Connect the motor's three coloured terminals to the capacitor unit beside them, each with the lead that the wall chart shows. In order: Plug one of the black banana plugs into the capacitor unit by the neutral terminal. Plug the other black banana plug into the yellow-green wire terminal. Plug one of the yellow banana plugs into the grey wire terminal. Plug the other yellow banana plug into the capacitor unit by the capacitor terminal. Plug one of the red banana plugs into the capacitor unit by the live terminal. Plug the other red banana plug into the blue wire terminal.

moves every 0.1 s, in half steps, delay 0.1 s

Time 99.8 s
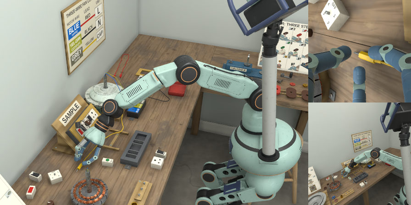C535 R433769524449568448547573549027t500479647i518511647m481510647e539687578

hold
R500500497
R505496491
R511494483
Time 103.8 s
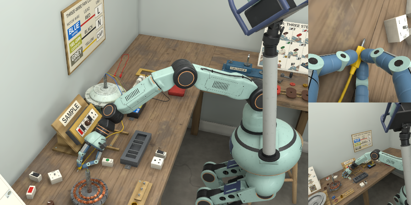C535 R434776524451563440413461530007t500488644i508504647m490510648e537693580

Ri498499499m505493499
Rt500495502i497499498m504493498
Rt500501500i491495495m508491494
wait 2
R503506497
R507490493
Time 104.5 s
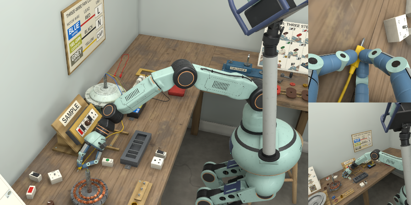C535 R433775524451564440413461530004t500488644i507503647m494508647e537693580

R515468484
R524450478
R526452478t500502499i492498496m507495496
R522462483t500503499m508495496
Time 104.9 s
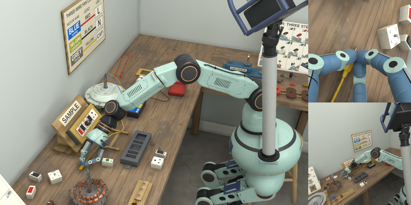C535 R438767520451564441413461530001t500487645i504500646m493504646e541684578

R514478488t500501502i499502501m503498501
R506492497
Rt500502501
Rt500505500
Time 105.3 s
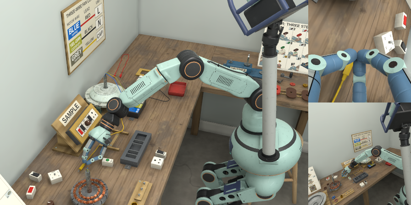C535 R440764519452564441413462530001t500488647i506501647m493504648e542681578

Rt500498500i506506499m495503498
Rt500490500i512509499m489507498
hold
hold
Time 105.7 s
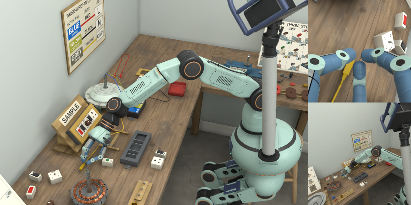C535 R440764519452564441413462530019t500481647i514508646m486508646e542681578

hold
hold
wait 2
R490514502500494500500
R480528506500488500500
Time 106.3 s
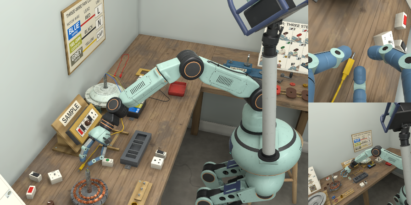C535 R439764519452564440412462529026t500479647i518510646m482510646e541683578

R478536509500486500500
R479534510500488500500
R486530514500492500500
R492524517
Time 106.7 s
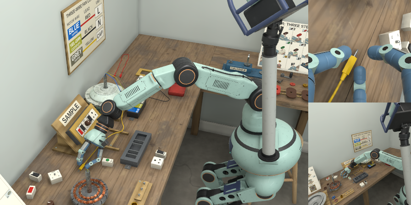C535 R435772521458565436410462521026t500479647i518510646m482510646e537694580

R497520514
R499518510
R502522507
R500526506
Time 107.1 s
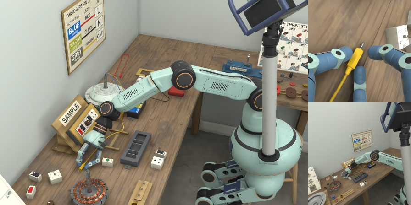C535 R434775523458564435410462520023t500482645i518510646m483511646e536696581

R499526504t500495502m498499501
Rt500492503m496498501
Rt500491504
Rt500490504m494497501
Rt500497504i496498500m499495501
Rt500499503m500496501
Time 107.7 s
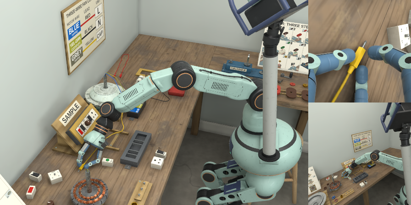C535 R435775523458563435410461520021t500485644i518510646m485512645e536696581

Rt500500503i496498500m501496501
R497522500t500500502i496497500m501496501
Rt500495503i496497500m496498501
Ri496497500
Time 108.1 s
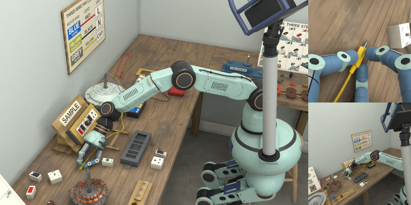C535 R435776524458564435410461520012t500490644i513507647m489511646e536696581

Ri495498500
Ri495498500
Ri495498500
Ri495497500
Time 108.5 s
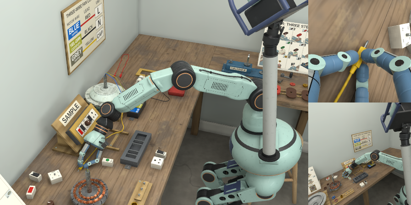C535 R435776524458564435410461520008t500490644i508505647m488512646e536696581

Rt500500501i493496496m503493498
Rt500501500i493496495
hold
Rm503494498
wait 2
R501504496
R505490491
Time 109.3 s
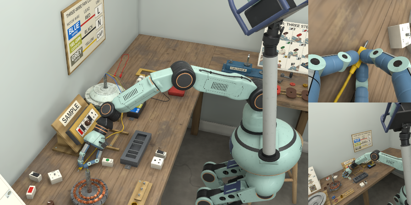C535 R435776524458564435410461520007t500490644i508504647m489511645e536695581

R515468484
R524450478t500503499i495497497m503496498
R526448478i495497497m504497498
R522460483t500504498i494496496m505497497
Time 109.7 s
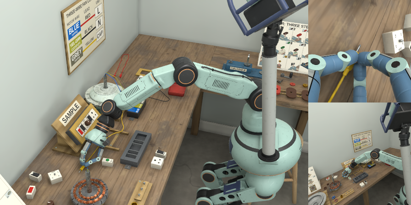C535 R438768520458564436410461520001t500490645i504502644m490506644e540686579

R514478491t500501502i500500502m500500502
R506494497
Rt500502502
Rt500505500m503498501
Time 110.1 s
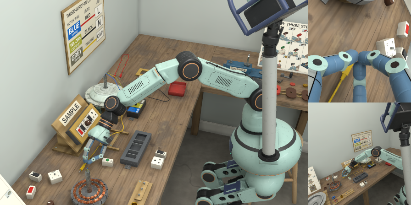C535 R441764518458564436410462520002t500490647i505503647m490506646e541683579

Rt500495500i509504500m497502501
Rt500488499i513507499m492505500
hold
hold
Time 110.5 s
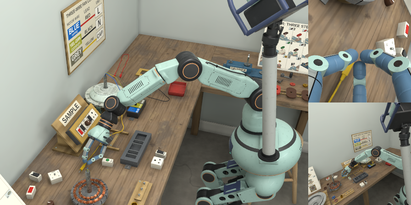C535 R441764518458564436410462520015t500483647i513507646m486508647e541683579

hold
hold
hold
hold
R500500500487518482500
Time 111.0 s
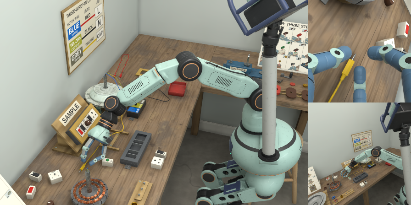C535 R441764518458564436410462520025t500479646i518510646m482510647e541683579

R500500500475538462500
R500500500466554448500
R500500500461562440500
R500500500458566434500
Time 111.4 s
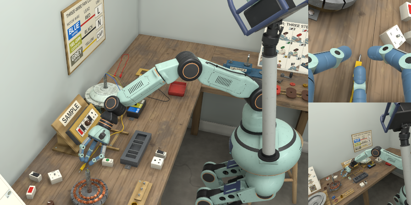C535 R441764518458564436418504558025t500479646i518510646m482511647e541683579

R500500500456566433500
R500500500456568433500
R500500500456570433500
R500500500456570433500
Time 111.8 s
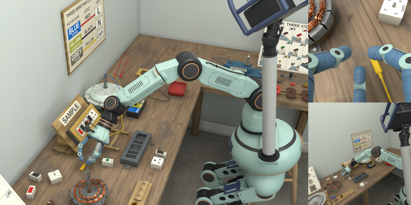C535 R441764518458564436471557577025t500479646i518510646m482511647e541683579

R500500500458566434500
R500500500462556444500
R497502500472544457500
R489514506485522475500
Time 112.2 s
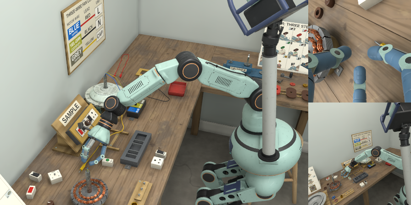C535 R441764518458564436530576557025t500479646i518510646m482511647e541684579

R480526509
R475534512501496499500
R476532513
R483530514500498500500
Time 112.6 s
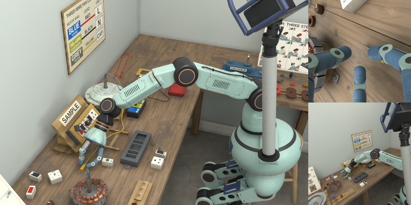C535 R436771521461565435534576556025t500479646i518510646m482511647e537693580

R492524511
R497522509
R500520506
R501520501
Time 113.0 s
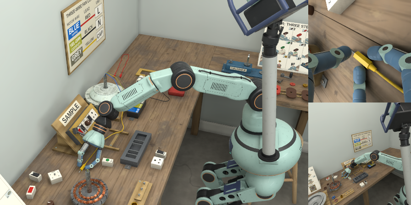C535 R435775523461565435533576556024t500479646i517508645m482508646e536697581

R500524500i501502501
R499522499t500504500i497502502m504502501
hold
Rt500504500i497504502
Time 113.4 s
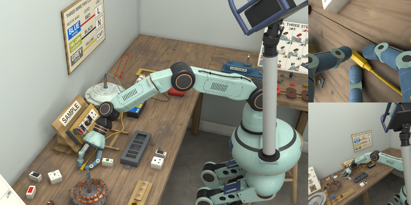C535 R435776523461565435533576555017t500482646i515502645m484502645e535697581

Rt500504500i496504502m505505502
Rt500504500i496504502m505505502
Rt500504500i496504502m505505502
Rt500504500i500507501m500507501
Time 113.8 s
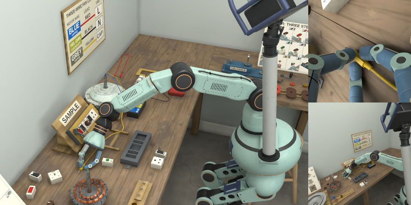C535 R435776523461565435533576555010t500487647i512501646m487500646e535697581

Rt500505500
Rt500504498i492502498m509502498
Rt500508495i487498495m514499495
Rt500503497i491501498m509501498
Ri493501498
Ri493502498
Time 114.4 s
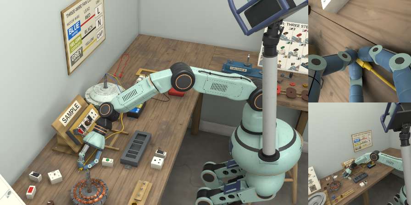C535 R435777523460565435533576556007t500488646i511500645m488500645e535697581

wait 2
R503498497
R504482496
R511462488t500502499i492500497
R520450485500498500500t500502499i493499497m507499497
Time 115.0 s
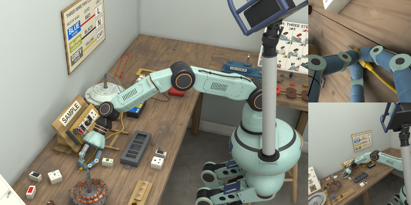C535 R435774522461565435534576556004t500491644i510502645m490502645e536694580

R522448483t500503499i492499496m508498496
R521460484i491498496m509498496
R513478490t500504499i490497495m510497495
Rt500504498i489497494m511497494
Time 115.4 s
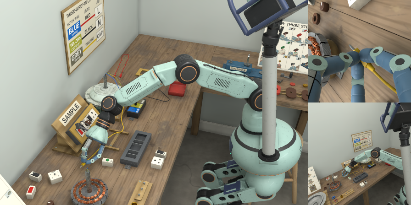C535 R440764519461565435533576556003t500492644i510502645m490502645e540685580

R500500500t500504497i488496493m512496493
Rt500498500i495500498m505500498
Rt500496502i497501500m503501500
Rt500497502
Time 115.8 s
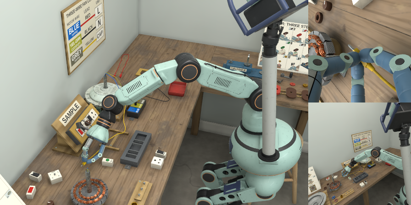C535 R440764519461565434533576556003t500492644i510502645m490502645e540685580

Rt500501500i494500497m506500497
Rt500511494i482492489m518492488
Rt500512493i481491487m519491487
Rt500509495i482492489m518492489
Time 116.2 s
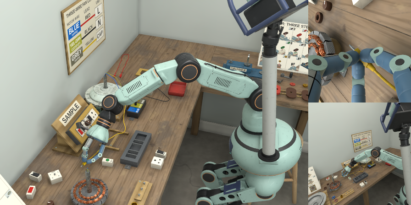C535 R440764519461565434533576556001t500494643i509502645m490502645e540685580

Rt500502499i490498495m511498495
R504494501501500501500t500506497i484494491m517494491
R518478504504498504500t500512493i478491485m523491485
R534456508507496507500i477490484m523490484
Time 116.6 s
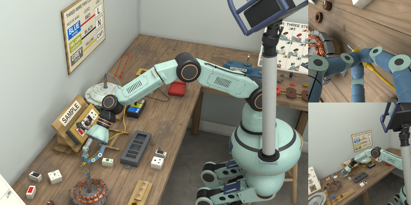C535 R441763519461565435532576557001t500494643i509502645m491502646e542682580

R550434512512492511500t500513492i476490482m524490482
R563422516516490512500i475489482m525490482
R571420521517488514500t500513492i474489481m526489481
R573424528519488515500t500514491i473488480m527489480
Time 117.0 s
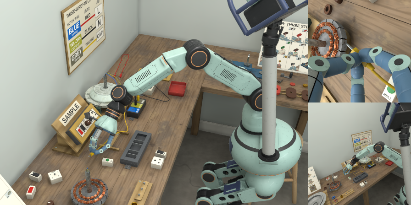C535 R452749523458567439522573565000t500495643i509502645m491501645e554663583

R576436540523486517500t500514490i473488479m527488479
R580450552524484518500t500515490i472488478m528488478
R579466562524482518500t500516489i471487477m529487477
R581478572527482518500t500516489i470487476m530487476
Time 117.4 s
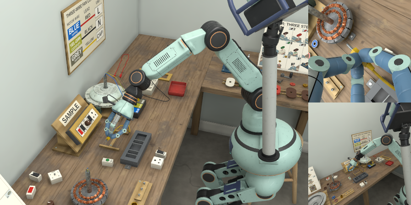C535 R469736533455570446505563577000t500496643i509502645m491501645e572646588

R579490576527482518500t500517488i470486474m531486474
R575496578526482516500i469486474
R575498581529482516500
R577498582529482516500
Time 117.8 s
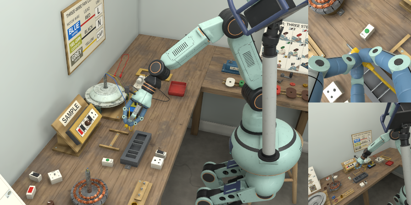C535 R486734550451574454486546588000t500496642i509502645m491501645e589637594

R577498579527480515500
R575500581530480515500
R575500581530482515500
R575498581529482514500
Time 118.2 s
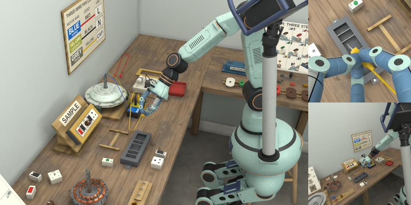C535 R502733567447576462469524592000t500496642i509502645m491501645e607632596

R575498583530482512500
R570500584530482512500
R565504588529482511500
R560504594530482509500
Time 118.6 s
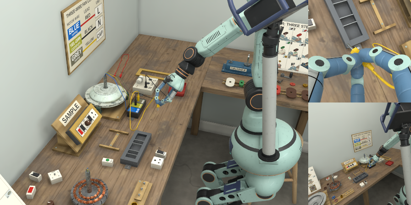C535 R518733586443577471455500589000t500496642i509502645m491501645e622630593

R550506595528484508500
R543508600527486509500
R536510604526486508500
R532512605524486507500
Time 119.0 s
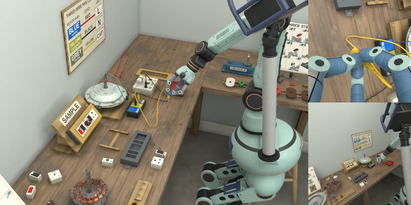C535 R529734607440577479446479581000t500496642i509502645m491501645e623630586

R523514608523486505500
R518514609523488505500
R515514609521490504500
R515514609521490504500
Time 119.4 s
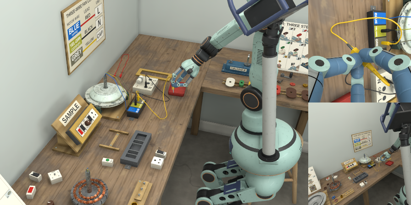C535 R534737631438577486439464571000t500496642i509502645m491501645e612631591

R515516611521488507500
R513516610521488507500
R512514612521490504500
R504516609523490502500
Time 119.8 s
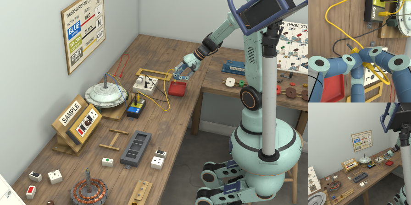C535 R536740655435576491435451558000t500496642i509502645m491501645e603634604

R482524599523490505500
R455532587523490505500
R428536566520490502500
R413538541517492502500
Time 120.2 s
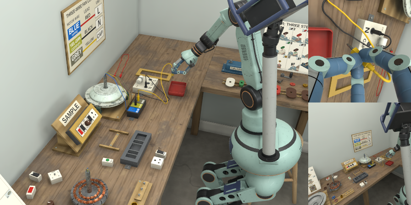C535 R530746675434575497432442545000t500496642i509502645m491501645e595640620

R410538530520492505500
R416536524523490505500
R425534520524488504500
R434534517523488502500
